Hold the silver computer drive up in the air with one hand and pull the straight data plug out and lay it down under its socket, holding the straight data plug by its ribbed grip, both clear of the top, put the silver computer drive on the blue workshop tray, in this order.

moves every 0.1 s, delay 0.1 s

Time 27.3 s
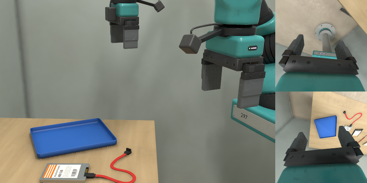C518 R492537477501600500538499407094 L543544388500600500462500593094

hold
R497501496500496500500 L497501501500501501500
R493503489500489500492 L493502501500503501500
R489507481501481500500 L488503502500506502500
R485509474501474500500 L483504503500508504481
R482512469501469500500 L480505504500510504500
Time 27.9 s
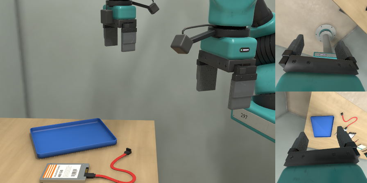C518 R489539472501600500557500418086 L539545389498600500468499595090

R479514466501466501500 L479506505500511504500
R479515466501466501500 L478506505500511505500
R479515466502465501500 L478507505500511505500
R479517465502464501500 L478508504501511505500
R479519465501464500500 L478508504501511505500
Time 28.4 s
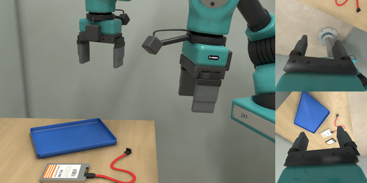C518 R476547451499600503597502475086 L526549392489599502490497599075

R480519467501465500500 L479508505500511505500
R480521468501465501500 L478509505500511505500
R481522468501464501500 L479510505500511505500
R481524469501464500500 L479511504500511505500
R482525469501464500500 L480512504500511505500
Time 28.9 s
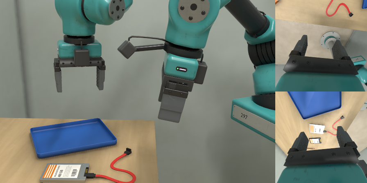C518 R465559434497600503591502541086 L514554395481598506512496599075

R482527470501465501500 L480513504500511505500
R483528471501464501500 L481513505501511505500
R483530473501464501500 L482514504501511505500
R484533475501464501500 L483515504500511505500
R486534477501465501500 L484516504500511505500
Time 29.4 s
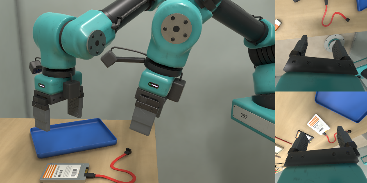C518 R456573420494600502551501586086 L505561397475596511531497595075

R488531480501469501500 L486515503500510505500
R490526484501474500500 L490513502500508504500
R493518490500481500500 L493509502500506503500
R496513494500488501500 L495506501500504502500
R498506497500494501500 L498503501
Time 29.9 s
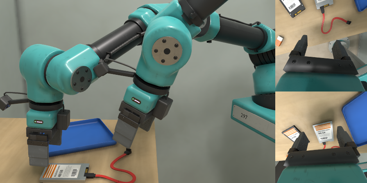C518 R451587411493600500504500600086 L499568398470594515545500589075

hold
hold
R500500500
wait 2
R504505503500500498500
R507511506500500497500
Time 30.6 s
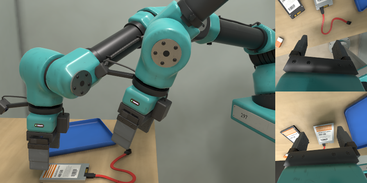C518 R451588411493600500501500600086 L498568398469594516546500589075

R506517505500500496500
R505521503500500496500
R503520501500500497500
R501513500500500498500
R500509500
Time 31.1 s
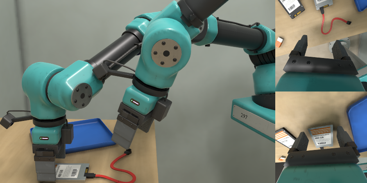C518 R454597413499600500501500600086 L498568398469594516546500589075

R500505500
R500502500
hold
hold
hold
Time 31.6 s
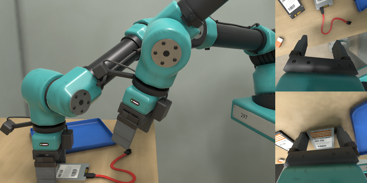C518 R454600413500600500501500600086 L498568398469594516546500589075

R500500500500500500460
R500500500500500500460
R500500500500500500460
R500500500500500500460
R500500500500500500460
R500500500500500500490
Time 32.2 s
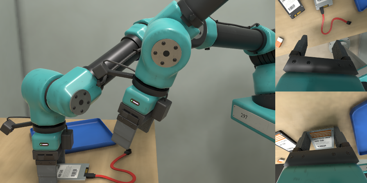C518 R454600413500600500501500600069 L498568398469594516546500589075

R500496500500501499490 L496500502
R500490501500502498490 L490499506501501502500
R501483504499507497500 L482498511502501504500
R503477508498513493500 L475497515503500505500
R505475514497517490500 L471497519503500505500
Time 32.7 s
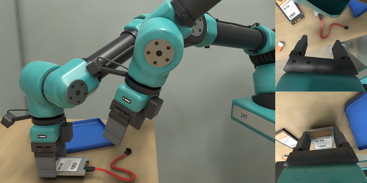C518 R454593414505600498512501599069 L491568403465592518547500588075

R506476519497520489500 L467496521503500506500
R506477521498520489500 L469496521503500506500
R505483519498516490500 L475497516503500505500
R504488516498512493500 L481498512502500504500
R503493512499509495500 L487498508501500503500
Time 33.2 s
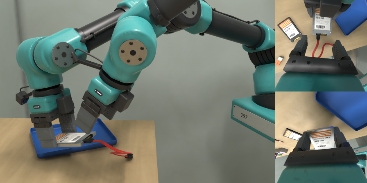C518 R457583424521597489542501591069 L476566412457587523547500588075

R502496506500505497500 L493499504
hold
hold
hold
hold
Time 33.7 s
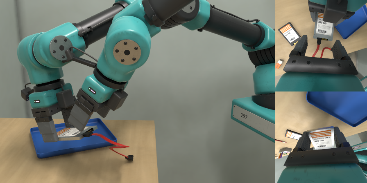C518 R458582426523597488546500589069 L475566414456587523547500588075

hold
hold
hold
L497505500500500500460
L495510500500500500460
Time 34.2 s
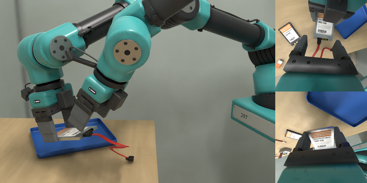C518 R458582426523597488546500589069 L474566414456587523547500588070

L495514500500500500460
L496515500500500500467
L498513500
L500509500
L501505500
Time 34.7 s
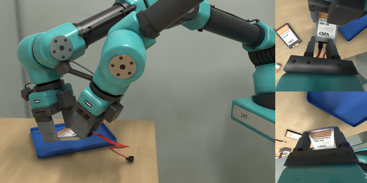C518 R458582426523597488546500589069 L473573413456587523547500588028

L501503500
hold
hold
L500500500500500500472
hold
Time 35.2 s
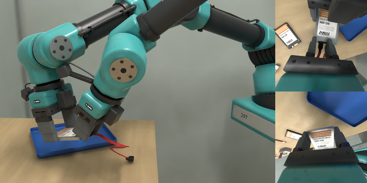C518 R458582426523597488546500589069 L473574413456587523547500588025

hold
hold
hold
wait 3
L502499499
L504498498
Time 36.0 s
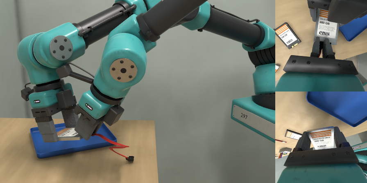C518 R458582426523597488546500589069 L473574413456587523547500589013

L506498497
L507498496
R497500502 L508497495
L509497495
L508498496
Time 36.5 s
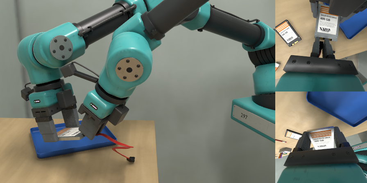C518 R458581426523597488546500589069 L476573412456587523547500588014

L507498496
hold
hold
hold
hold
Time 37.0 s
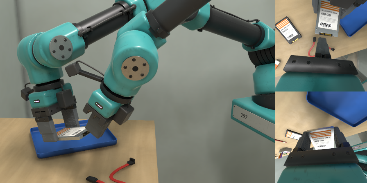C518 R458581426523597488546500589069 L478572411456587523547500588000

hold
hold
hold
L500507496500500501530
L499515492
L499522489501500501500
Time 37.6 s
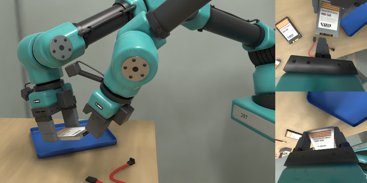C518 R458581426523597488546500589069 L478574409455586523547500589004

L499524490502501502500
L499526490501501502500
L499526492501500502500
L500520495501500502500
L500514496
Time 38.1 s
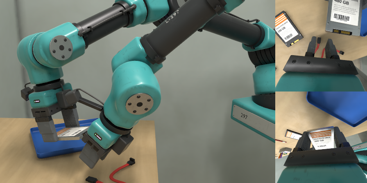C518 R458581426523597488546500589069 L477587405453584526547500588030

L500507498
hold
hold
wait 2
L494504504
L489509507500499500500
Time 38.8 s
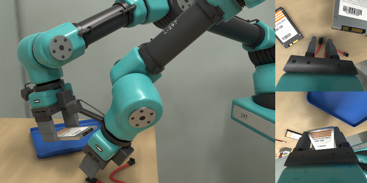C518 R458581426523597488546500589069 L477590404452584526547500588030

L491513507500498500500
L496513503
L498511501
L499506500
L500502500
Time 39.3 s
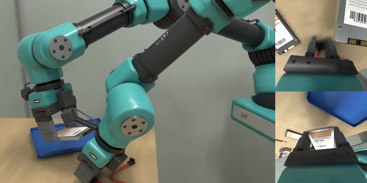C518 R458581426523597488546500589069 L474596406452584525546500589030

hold
hold
L500501500500500500470
hold
hold
hold
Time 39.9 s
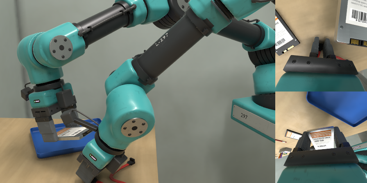C518 R458581426523597488546500589069 L474596406452584525546500589013

hold
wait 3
L500494501
L501489503500501500500
L502490509500502500500
L503497514500503500500
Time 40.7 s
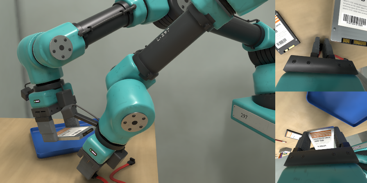C518 R458581426523597488546500589069 L474593407452584525547500588013

L502505512
L501510506500501500500
L500509502500501500500
L500505500
L500502500
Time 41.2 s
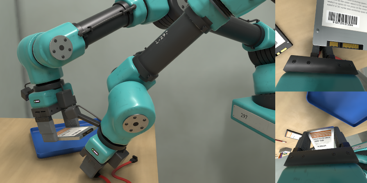C518 R458581426523597488546500589069 L475596411453584527549500587013

L500501500500500500511
hold
hold
hold
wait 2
L503494500499500498500
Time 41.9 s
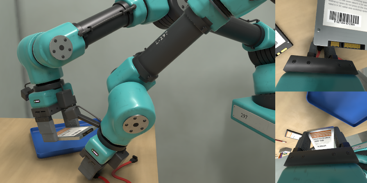C518 R458581426523597488546500589069 L475596411453584527549500587024

R500500502500501500500 L507485498498500496500
R499500510501504501500 L512475495497500494500
R496500520503509503500 L517470493496500492540
R494500532504514504500 L521466491495500492540
R493500542506518505500 L524467490495500491540
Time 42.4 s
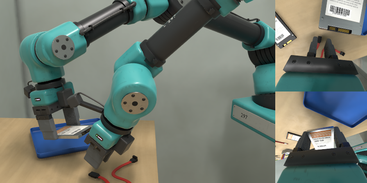C518 R457582432519598489555498584069 L481585409461590522549500587029

R493501548507520506500 L522472491496500492540
R493504551507522507500 L518478492496500493540
R492512550507522507500 L512486495497500495540
R493519545507522507500 L508492497499500497533
R495526532506518505500 L504497498
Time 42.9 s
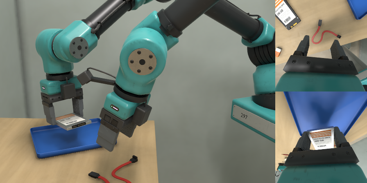C518 R453584456506600496581497559069 L490573405472595516549500587070

R497529518504513504500
R499525507 L500500500
R500517502501502501500
R500510500
R500506500
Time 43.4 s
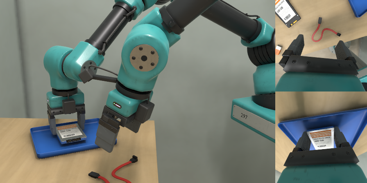C518 R452597465500600502591499541069 L491572404473595516549500587094

hold
R500501500
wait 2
R500499500
R500498500500500500513
hold
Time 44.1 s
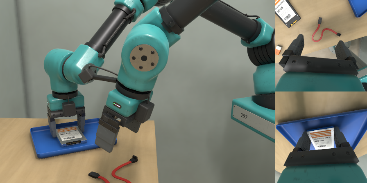C518 R452598465500600502591499541069 L491572404473595516549500587094

hold
hold
hold
hold
hold
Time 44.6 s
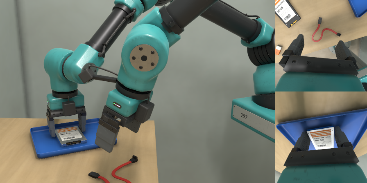C518 R452598465500600502591499541082 L491572404473595516549500587094

hold
R500498500
R500490500
R502479500
R505466502
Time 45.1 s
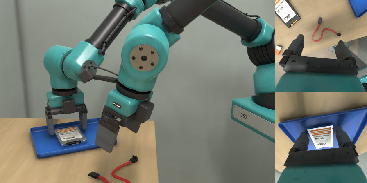C518 R453593465500600502591499541082 L491572404473595516549500587094

R508458504500500500512
R513457506
R517461506
R516471506
R513481506
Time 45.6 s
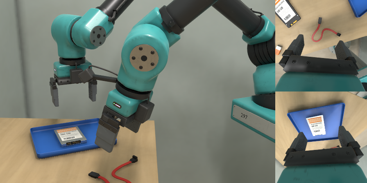C518 R459574468500600502591500541094 L491572404473595516549500587094

R508490504
hold
hold
hold
hold
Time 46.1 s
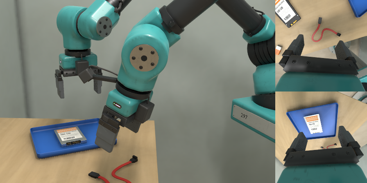C518 R462570469500600502591499541094 L491572404473595516549500587094

hold
hold
hold
hold
hold
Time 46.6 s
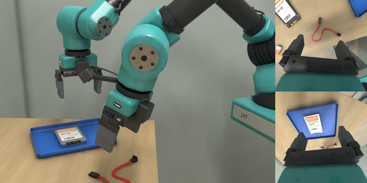C518 R461570469500600502591499541094 L491572404473595516549500587094

done
